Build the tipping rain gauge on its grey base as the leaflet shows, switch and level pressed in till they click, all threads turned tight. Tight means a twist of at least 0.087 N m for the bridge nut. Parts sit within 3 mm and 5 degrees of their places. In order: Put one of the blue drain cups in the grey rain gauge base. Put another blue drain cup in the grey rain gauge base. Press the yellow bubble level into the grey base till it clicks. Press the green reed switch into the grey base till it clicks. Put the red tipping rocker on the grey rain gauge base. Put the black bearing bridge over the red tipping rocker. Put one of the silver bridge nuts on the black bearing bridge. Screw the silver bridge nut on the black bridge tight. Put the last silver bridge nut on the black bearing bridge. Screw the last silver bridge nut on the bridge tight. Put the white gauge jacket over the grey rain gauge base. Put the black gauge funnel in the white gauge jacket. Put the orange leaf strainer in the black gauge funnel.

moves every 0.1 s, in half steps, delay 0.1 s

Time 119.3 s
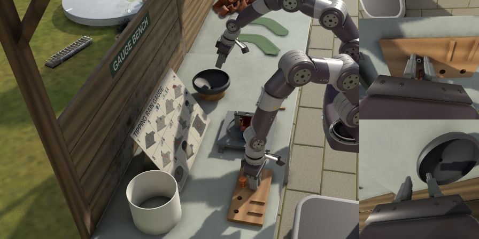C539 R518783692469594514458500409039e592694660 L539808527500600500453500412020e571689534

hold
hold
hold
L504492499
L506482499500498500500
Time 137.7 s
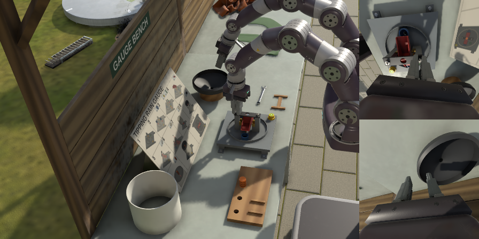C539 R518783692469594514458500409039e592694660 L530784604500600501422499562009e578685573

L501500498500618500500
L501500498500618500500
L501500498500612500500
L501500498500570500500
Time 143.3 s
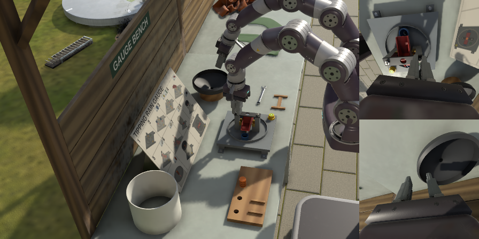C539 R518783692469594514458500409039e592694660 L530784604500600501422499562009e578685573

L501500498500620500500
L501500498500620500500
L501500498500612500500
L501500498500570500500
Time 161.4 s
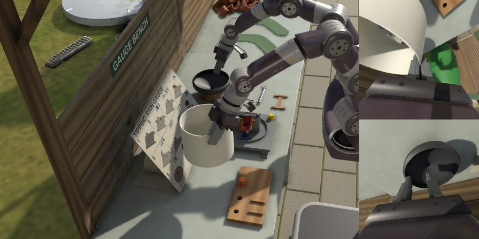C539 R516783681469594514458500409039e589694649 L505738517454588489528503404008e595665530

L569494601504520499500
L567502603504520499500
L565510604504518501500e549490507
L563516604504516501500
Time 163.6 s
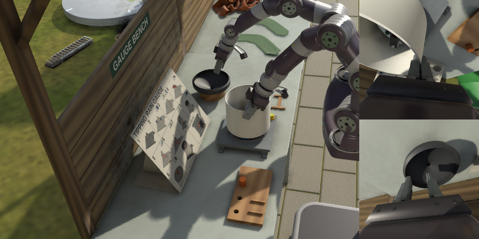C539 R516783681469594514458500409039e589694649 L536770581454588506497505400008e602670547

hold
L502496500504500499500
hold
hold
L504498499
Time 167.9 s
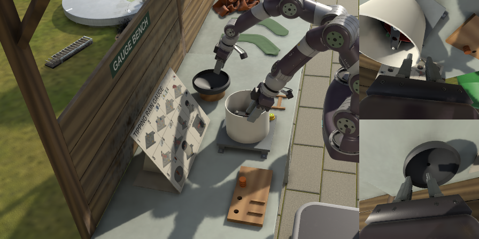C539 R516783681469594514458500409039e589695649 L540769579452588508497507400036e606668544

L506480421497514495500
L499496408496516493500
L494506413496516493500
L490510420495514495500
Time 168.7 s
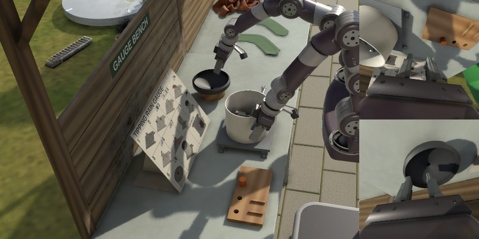C539 R516783681469594514458500409039e589695649 L539767548462592514474504403036e607662535

L478548398492522494500
L475556401492522494500
L473562412493518496500
L476562434495512497500
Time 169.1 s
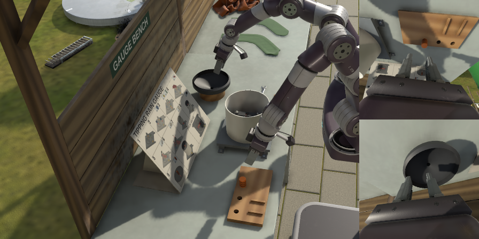C539 R516783681469594514458500409039e589695649 L534777527469594516459502409036e594668528

L480556457496506499500
L485546479
L492532494498500500500
L498518500
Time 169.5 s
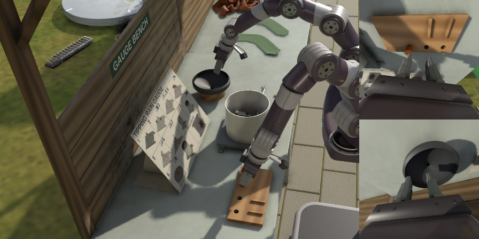C539 R516783681469594514458500409039e589695649 L529789517471595516453500412036e582677521

hold
hold
hold
hold
B500496500
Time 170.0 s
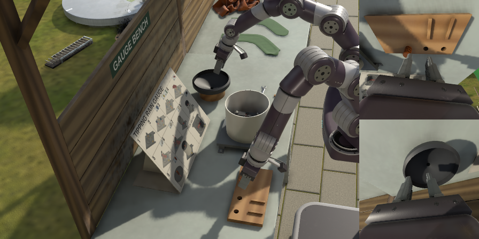C539 R516783681469594514458500409039e589695649 L528791517471595515453500412036e581678520

B499486501
B498475501
B498473501
B499483500
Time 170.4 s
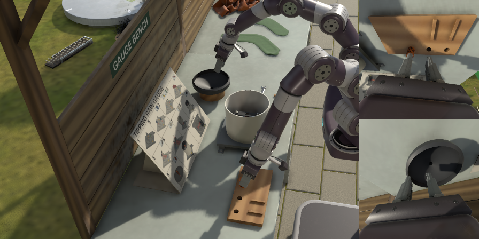C539 R517783685469594514458500409039e591695654 L530792521471595516454501411036e583678526

hold
hold
hold
hold
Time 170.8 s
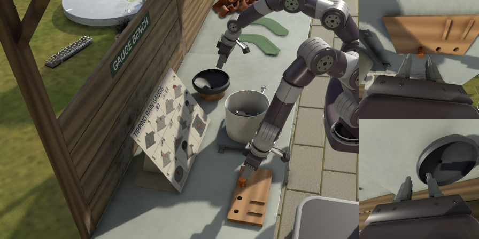C539 R519783690469594514458499409039e593695658 L532791527471595515454500411036e584678529

hold
hold
hold
hold
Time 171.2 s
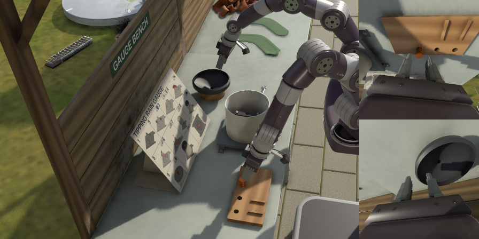C539 R519783690469594514458500409039e593695658 L532791526471595515454500411036e584678529

hold
hold
hold
hold
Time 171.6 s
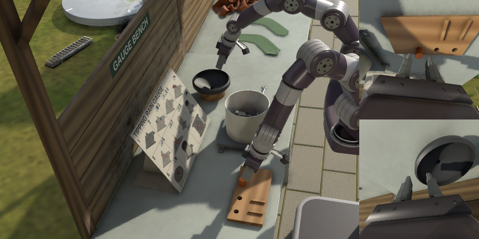C539 R519783690469594514458500409039e592695658 L532791526471595515454500411036e584678529

hold
hold
R502498501
hold
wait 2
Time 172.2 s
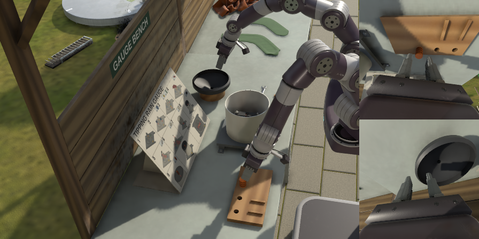C539 R519783690469594514458500409039e593695658 L532791526471595515454500411036e584678529

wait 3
R499506506500500500495
R496516511
R493526514
R490534517
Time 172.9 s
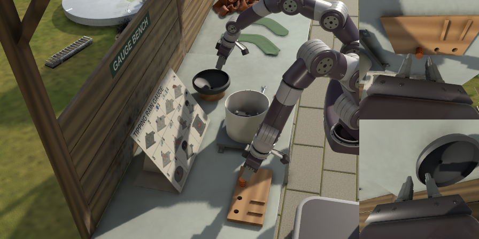C539 R518785691469594514458500409034e592697659 L532791526471595515454500411036e584678529

R489534513
R490530509
R495522503502500501500
R499514502
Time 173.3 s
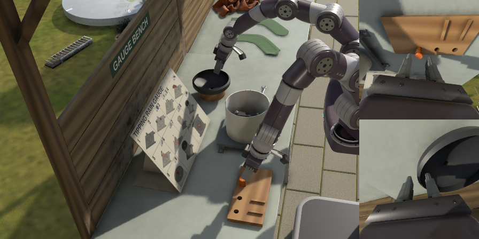C539 R515793694470594514458500409034e588703661 L532791526471595515454500411036e584678529

hold
hold
R502498500
hold
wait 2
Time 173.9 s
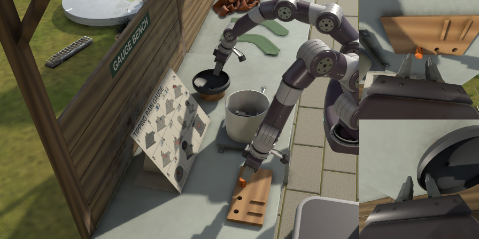C539 R515794694469594515458500409034e587704661 L532791526471595515454500411036e584678529

hold
hold
hold
hold
L502498501
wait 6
R502498500500500500466 L502498500500500500504
hold
hold
hold
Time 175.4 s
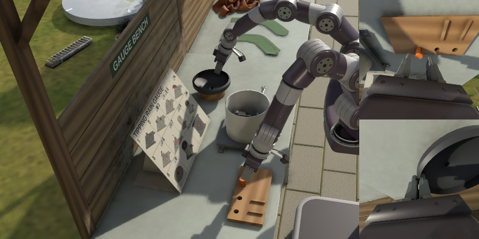C539 R515794694469594515458500409008e587704661 L532791526471595515453500411040e584678530

R502490501 L500504502
R502476501 L497512503
R503456493499498502500 L491520504
R506434480499494502500 L487530505500500502500
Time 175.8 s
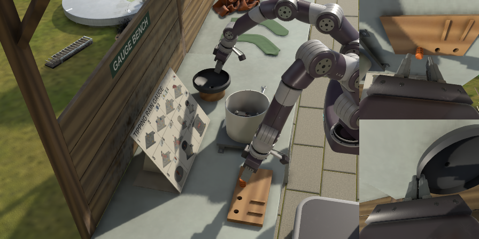C539 R515792694469594515458501409008e588703661 L531793527471595515454500411040e583679529

R513420460498490500500 L487536505
R522416433498484500500 L491532504
R527418412496478501500 L495526503
R530424401496476499500 L497518503
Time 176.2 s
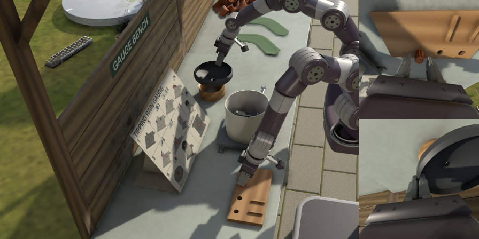C539 R517777686467594512465500406008e594692656 L528800528471594515454500411040e578685529

R531432396496476499500 L499508502
R533438392494474501500
R536444389494472499500
R537450387496472499500
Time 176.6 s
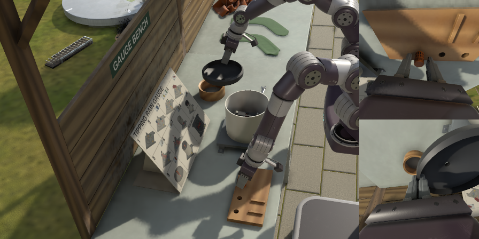C539 R524762664465594504483498401007e605679645 L527803528471594515454500411040e577688529

R537458385496474499500
R536466381496476499500
R537480385494478499500
R534500391494480499500
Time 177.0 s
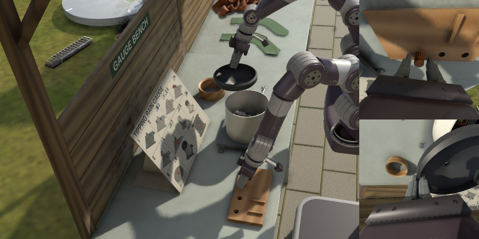C539 R531754639466594496502496400007e614672636 L527803528471594515454500411040e577688529

R530522415496486499500
R520540446
R512542473498498500500
R508534490
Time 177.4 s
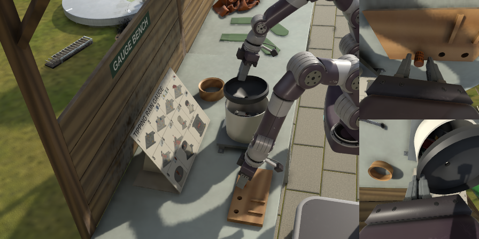C539 R536758621466594491512495401007e617672631 L527803528471594515454500411040e577688529

R503518497 L502498501
hold
hold
hold
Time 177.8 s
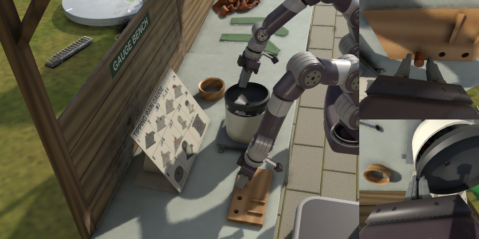C539 R537763619466594491512494401007e615673630 L527803528471594515454500411040e577688529

hold
R502498501
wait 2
R504504501
R505508503
R505510503500502502500
R502512501
